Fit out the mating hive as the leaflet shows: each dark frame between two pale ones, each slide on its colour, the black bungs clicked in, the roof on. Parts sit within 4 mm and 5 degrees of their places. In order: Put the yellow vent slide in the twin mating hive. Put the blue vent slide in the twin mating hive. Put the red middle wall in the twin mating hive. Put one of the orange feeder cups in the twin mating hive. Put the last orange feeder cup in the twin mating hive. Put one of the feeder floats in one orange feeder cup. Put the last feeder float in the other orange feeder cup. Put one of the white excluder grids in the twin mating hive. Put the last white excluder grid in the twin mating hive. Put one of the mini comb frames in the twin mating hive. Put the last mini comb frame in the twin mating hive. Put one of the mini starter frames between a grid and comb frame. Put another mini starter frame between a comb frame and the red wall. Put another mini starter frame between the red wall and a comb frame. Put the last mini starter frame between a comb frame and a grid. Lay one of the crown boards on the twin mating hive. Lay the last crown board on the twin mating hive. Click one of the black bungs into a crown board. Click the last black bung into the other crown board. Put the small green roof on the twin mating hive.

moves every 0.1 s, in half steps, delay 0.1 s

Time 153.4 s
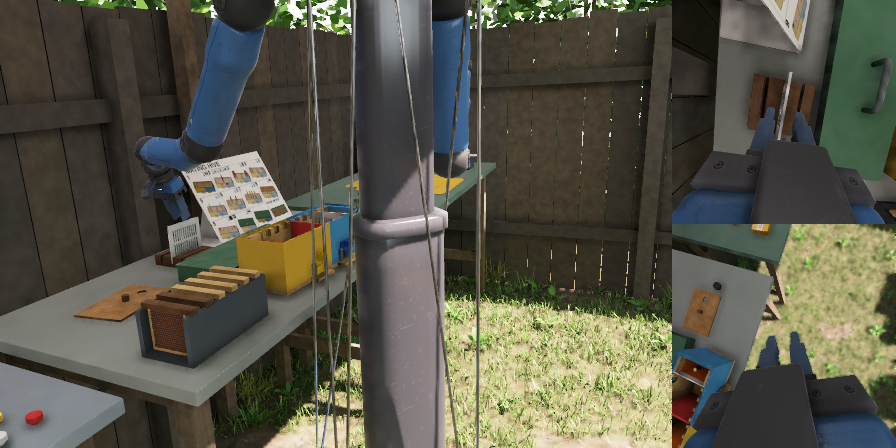C514 R581543667499585553600500502019e565548579 L376593647518593533588500452027e418529568

L500522500
hold
hold
L500498500500500500472
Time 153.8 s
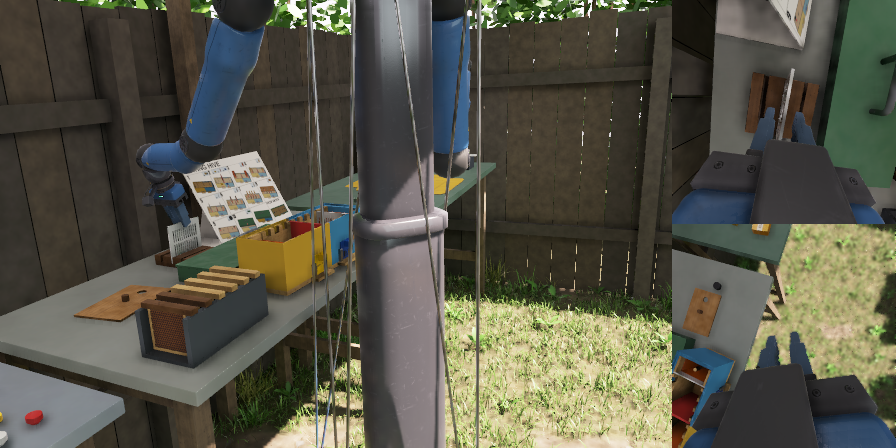C514 R581543667499585553600500502019e565548579 L376597647518593533588501452027e418529569

hold
hold
hold
hold
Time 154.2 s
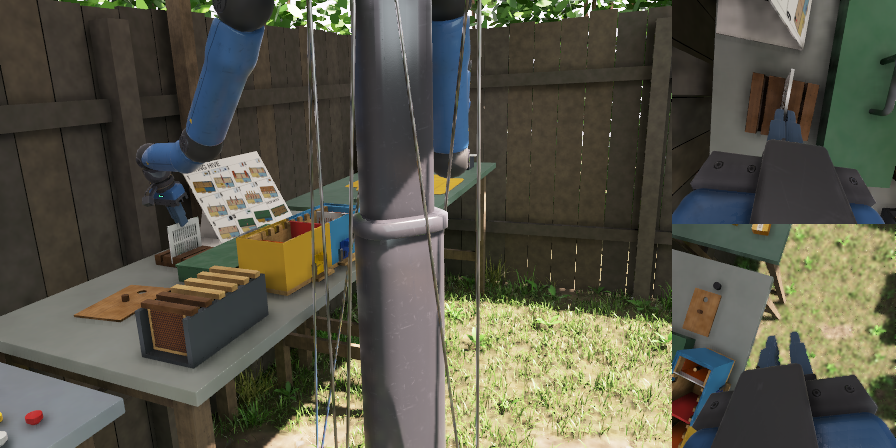C514 R581543667499585553600500502019e565548579 L376597647518593533588500452003e418529569

hold
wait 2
L500480497
L502456499
L506432500500494500500
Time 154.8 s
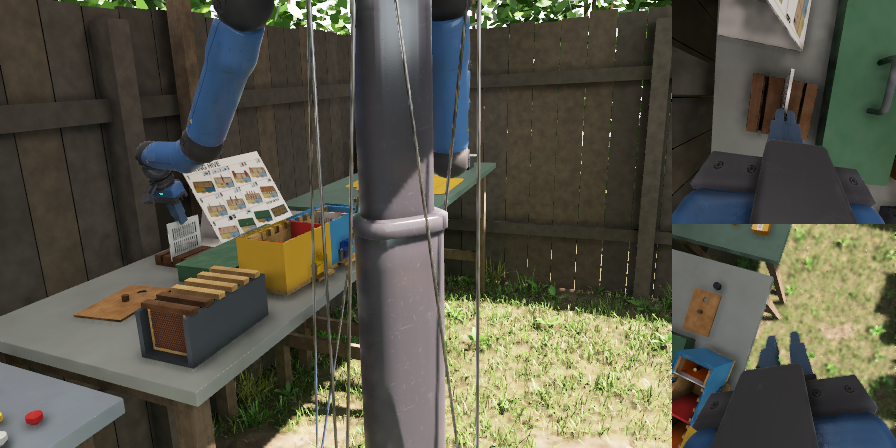C514 R581543667499585553600500502019e565548579 L376594647518593533588501452003e419529568

L511414501500486500500
L530408501497476500500
L549412506497470500500
L565426508497466500500
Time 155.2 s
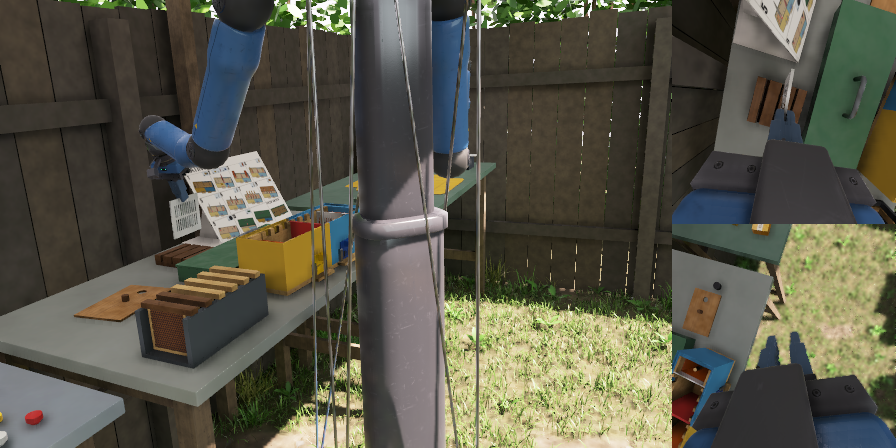C514 R581543667499585553600500502019e565548579 L380576647512593534593501464003e423533566

L575440508499464498500
L579454507499462498500
L582462507497464500500
L582470507497464500500
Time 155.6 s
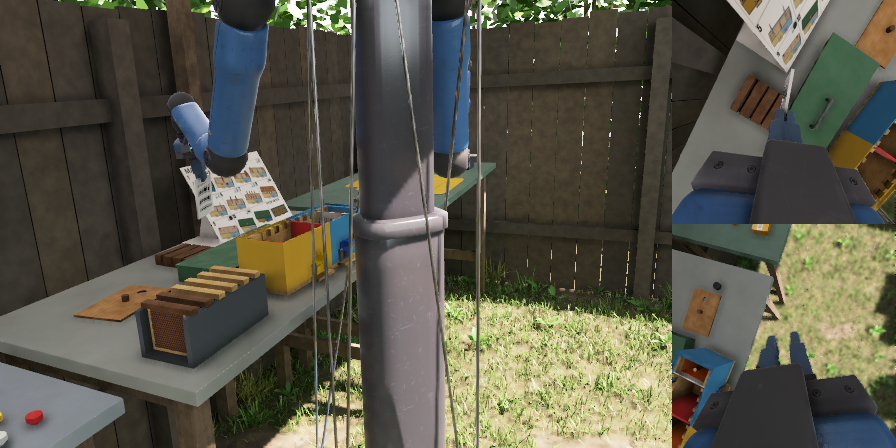C514 R581543667499585553600500502019e565548579 L397563648502594535600501492003e432538564

L579474507499464498500
L565482505499472498500
L545488504499480498500
L524496501499488498500
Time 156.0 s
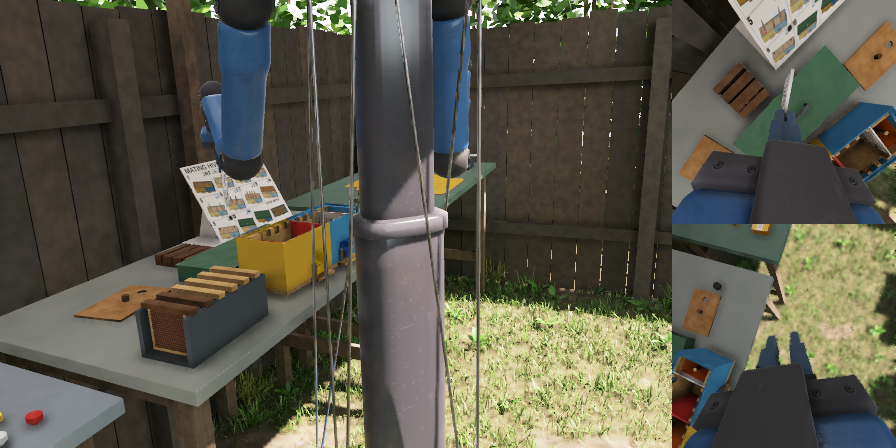C514 R581543667499585553600500502019e565548579 L412558649494594534599501515003e441540564

hold
hold
hold
L500498500
